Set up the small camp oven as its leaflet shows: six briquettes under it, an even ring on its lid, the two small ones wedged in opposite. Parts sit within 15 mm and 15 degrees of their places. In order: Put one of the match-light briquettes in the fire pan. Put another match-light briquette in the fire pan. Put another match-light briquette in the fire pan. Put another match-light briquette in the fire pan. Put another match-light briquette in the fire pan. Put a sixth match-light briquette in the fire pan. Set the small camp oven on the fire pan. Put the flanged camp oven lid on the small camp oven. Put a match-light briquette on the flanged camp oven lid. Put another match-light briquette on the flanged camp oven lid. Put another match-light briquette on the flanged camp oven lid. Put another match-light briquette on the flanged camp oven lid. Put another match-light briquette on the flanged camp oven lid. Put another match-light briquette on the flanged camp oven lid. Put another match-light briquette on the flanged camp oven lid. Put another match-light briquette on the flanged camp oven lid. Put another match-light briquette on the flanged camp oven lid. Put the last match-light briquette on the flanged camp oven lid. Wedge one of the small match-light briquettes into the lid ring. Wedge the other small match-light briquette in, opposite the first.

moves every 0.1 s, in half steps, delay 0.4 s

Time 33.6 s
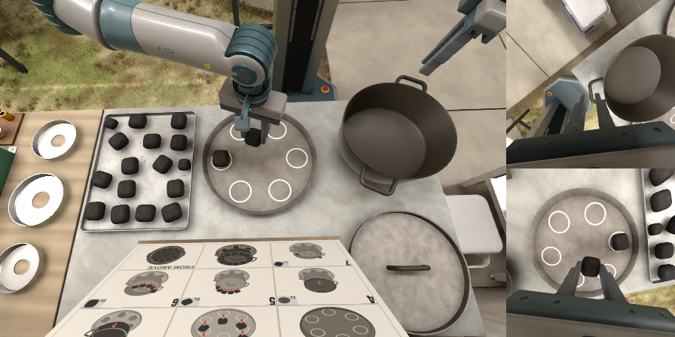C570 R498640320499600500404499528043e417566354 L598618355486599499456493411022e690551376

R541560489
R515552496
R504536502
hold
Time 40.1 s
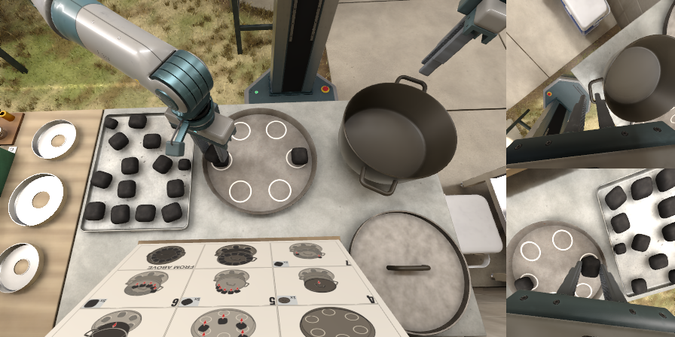C570 R472640308499600501412499548043e408566362 L598618355486599499456493411022e690551376

R606542452496530498500
R568558471496516498500
R531560486
R509550495
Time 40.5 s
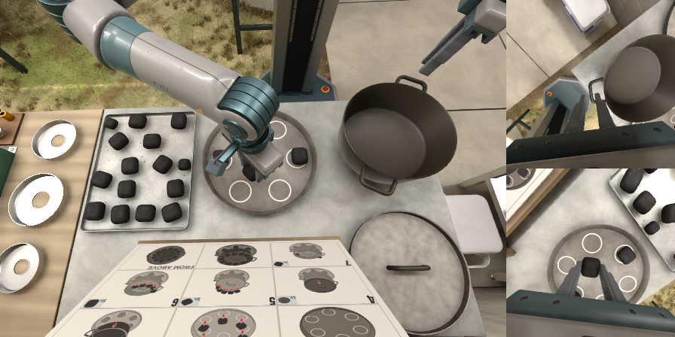C570 R497640296499600501437499578043e428566345 L598618355486599499456493411022e690551376

R501532498
hold
hold
hold
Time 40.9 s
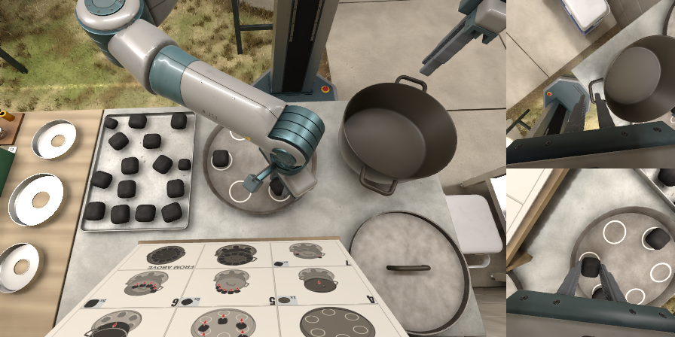C570 R511648290500600500448500585043e442571338 L599618355486599499456493411022e690551376

hold
hold
hold
R496498503
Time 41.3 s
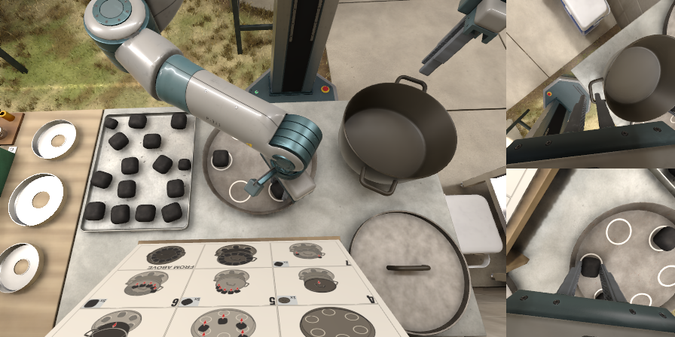C570 R512652289500600500448500585043e442574338 L598618355486599499456493411022e690551376

hold
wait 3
R497498501500500500512
hold
hold
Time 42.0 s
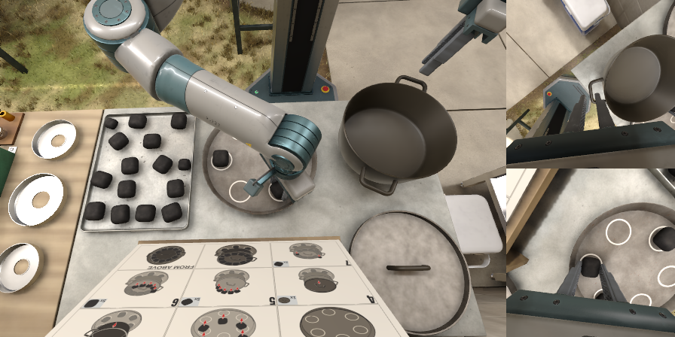C570 R511652290500600500448500585043e442574339 L598618355486599499456493411022e690551376

R499498502
R499486502
R499464502e501476498
R474444503500492500500
R434434503500478500500
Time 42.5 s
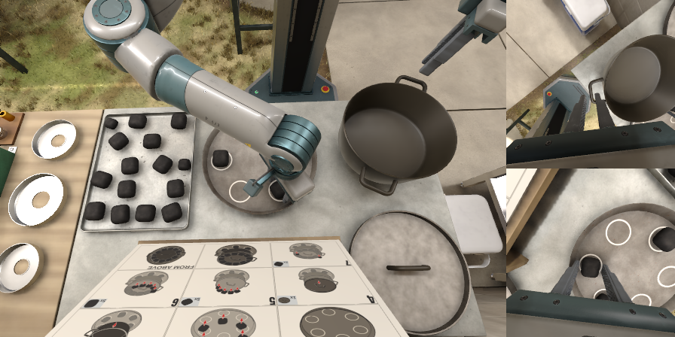C570 R511652289500600500448500585055e442574339 L598618355486599499456493411022e690551376

R389444503500458500500
R356462503500434500500
R338480503500416500500e398486561
R331492504502406501500e404490564
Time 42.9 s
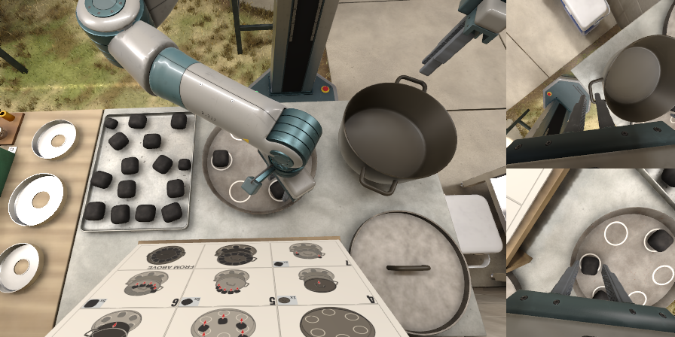C570 R509647289500600500446500584055e441571339 L599618355486599499456493411022e690551376

R331496504502402501500e408494568
R331498504501402503500e418498567
R331500504499406502500e422500568
R335504504499414502500e432498565
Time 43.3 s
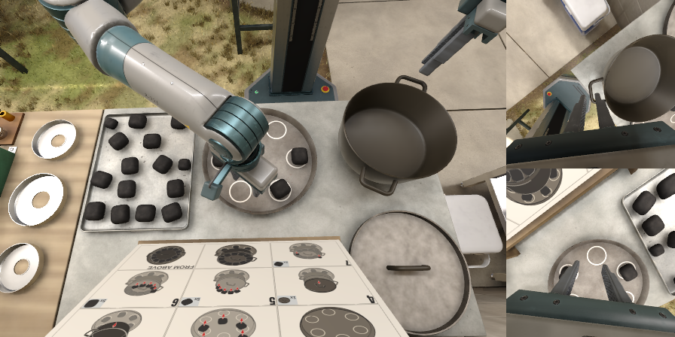C570 R487641290500600500420501560055e427567346 L598618355486599499456493411022e690551376

R357512505500430500500
R389520503500454500500
R429524503
R463516502499490502500
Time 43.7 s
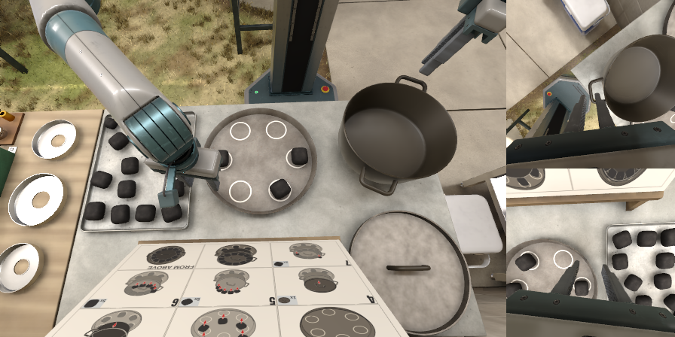C570 R460641290500600500401500511055e412566358 L598618355486599499456493411022e690551376

hold
R495500502
hold
hold
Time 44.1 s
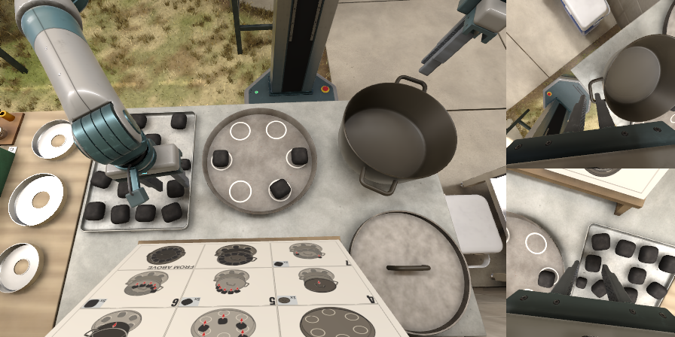C570 R443644290501600500401501485055e404567366 L598618355486599499456493411022e690551376

hold
hold
hold
R504496502
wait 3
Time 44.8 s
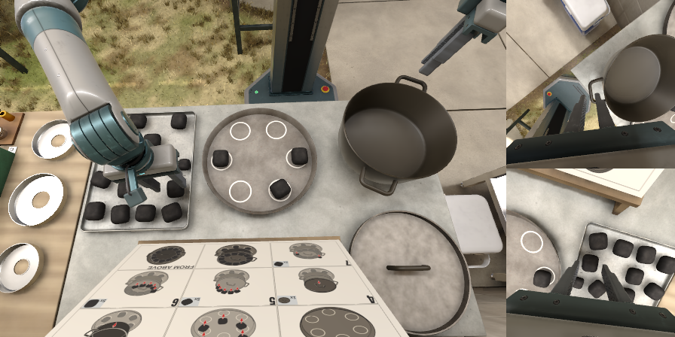C570 R442645290500600500401500484055e404568366 L598618355486599499456493411022e690551376

hold
R501516503
R501534503
R501542503
R501538503
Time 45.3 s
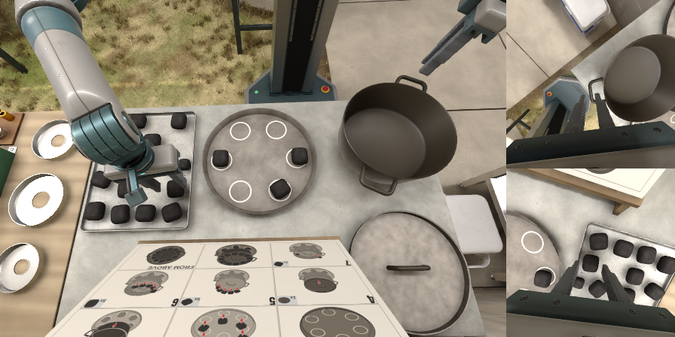C570 R442645290500600500401500484055e404568366 L598618355486599499456493411022e690551376

R499524502
hold
hold
hold
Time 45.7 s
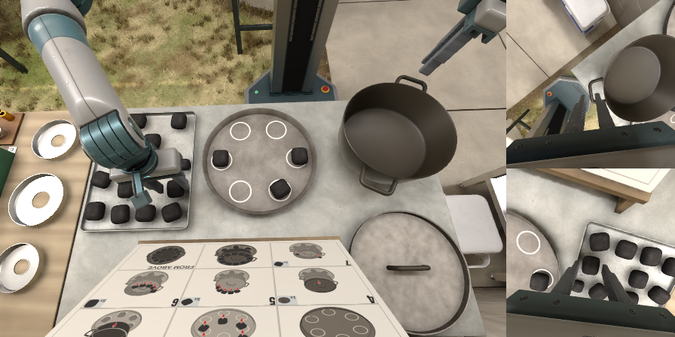C570 R442650290500600500401500484055e404569366 L598618355486599499456493411022e690551376

hold
R502498501500500500460
R501498503500500500460
R501498503500500500490
R501498503500500500490
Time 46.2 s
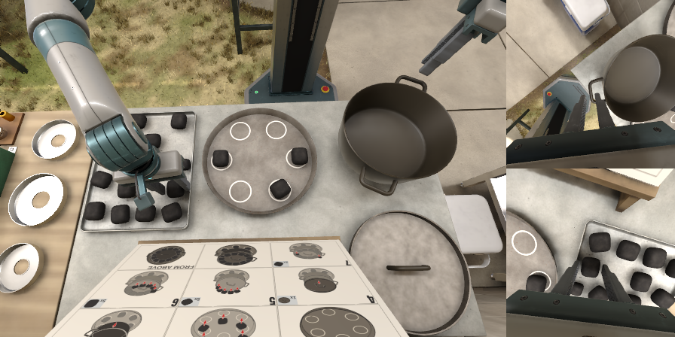C570 R442652290500600500401500484055e404571366 L598618355486599499456493411022e690551376

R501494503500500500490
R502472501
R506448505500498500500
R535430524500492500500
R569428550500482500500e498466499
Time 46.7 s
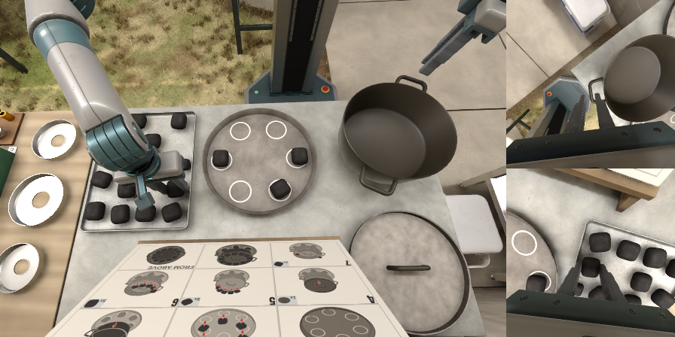C570 R442652290500600500401500484043e404571366 L598618355486599499456493411022e690551376

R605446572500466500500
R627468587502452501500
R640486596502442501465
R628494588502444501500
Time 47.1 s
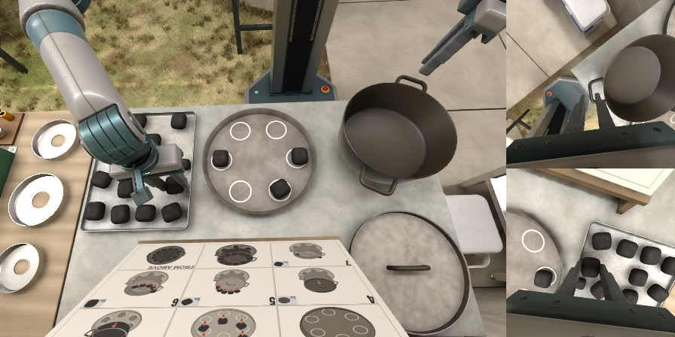C570 R445645292500600500402500482044e404569366 L598618355486599499456493411022e690551376

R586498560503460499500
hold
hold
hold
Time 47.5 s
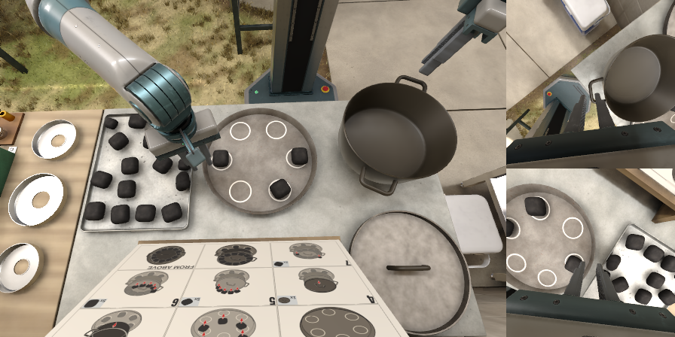C570 R464639305499600499409499458012e404565366 L598618355486599499456493411022e690551376

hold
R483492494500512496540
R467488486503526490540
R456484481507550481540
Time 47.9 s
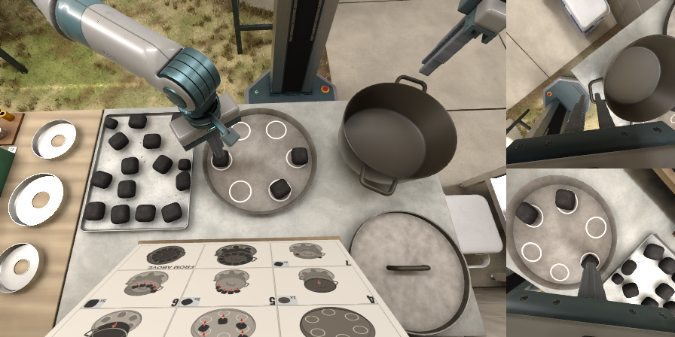C570 R472639310499600500416500446000e406566363 L598618355486599499456493411022e690551376

R454484480511568472523
R456486481517582466500
R459488480522588464500
R461490479528590465500e479510530
